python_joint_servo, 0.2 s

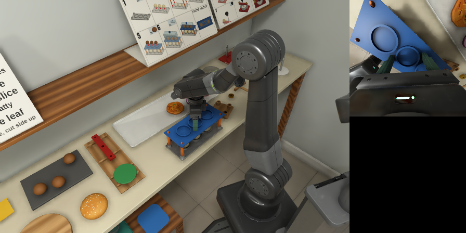R joints -26 23 102 0 55 -43, 440 114 114, 0 0 -100, 93 -36 0, 78. Torso joints 440. Base. Camera -302 415 935, 69 -19 -70, -32 -95 -5
arm.servo_j([-0.455, 0.405, 1.775, 0.003, 0.957, -0.750])
arm.gripper.move(0.078)
torso.move(0.440)
base.move(0.000, 0.000, 0.000)

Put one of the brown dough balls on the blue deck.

arm.servo_j([-0.457, 0.395, 1.769, 0.003, 0.973, -0.748])
